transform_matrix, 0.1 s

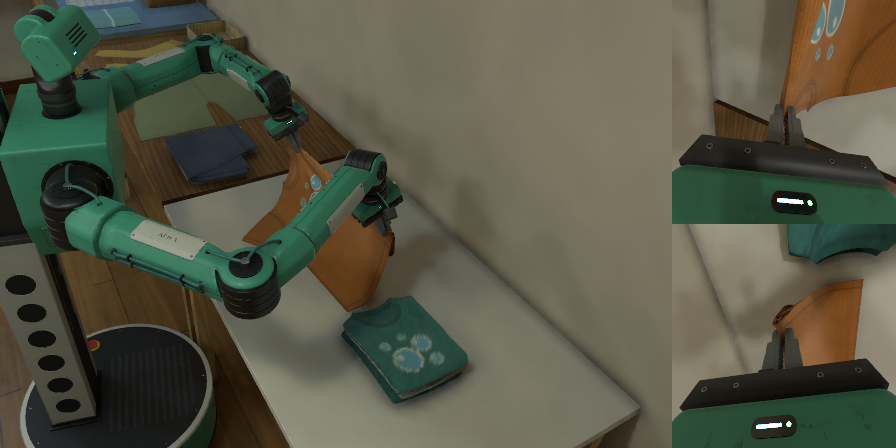R 724 -266 198, 34 10 -94, -90 -26 -35, 5. L 608 137 202, 34 10 -94, -90 -27 -35, 4. Base. Camera 284 -1257 1045, 24 75 -61, 96 -28 4
right matrix: 0.281 -0.899 0.335 0.724 -0.960 -0.263 0.100 -0.266 -0.002 -0.350 -0.937 0.198; gripper: 0.005
left matrix: 0.288 -0.896 0.339 0.608 -0.958 -0.271 0.097 0.137 0.005 -0.352 -0.936 0.202; gripper: 0.004
base: 0.000 0.000 0.000

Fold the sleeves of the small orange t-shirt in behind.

right matrix: 0.277 -0.878 0.391 0.731 -0.961 -0.251 0.117 -0.265 -0.005 -0.408 -0.913 0.227; gripper: 0.006
left matrix: 0.288 -0.874 0.392 0.613 -0.958 -0.265 0.113 0.139 0.006 -0.408 -0.913 0.230; gripper: 0.000
